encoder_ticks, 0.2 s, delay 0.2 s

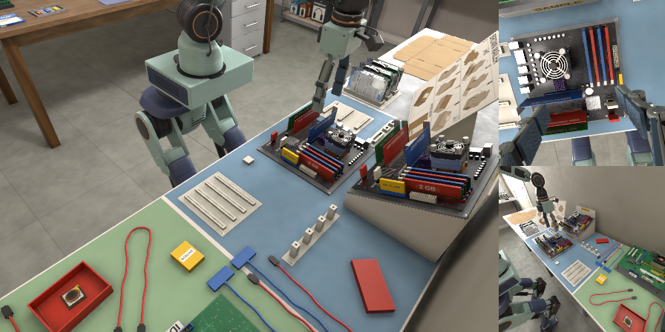R joints -69 27 -75 112 29 64 155, 438 60 198, 0 1 -100, 10 -99 -1, 90. Torso joints 313. Base. Camera 771 -612 630, -47 55 -69, 73 68 5
1266,2350,1193,3323,2383,2775,3815,90,313,0,0,2048

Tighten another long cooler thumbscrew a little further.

done
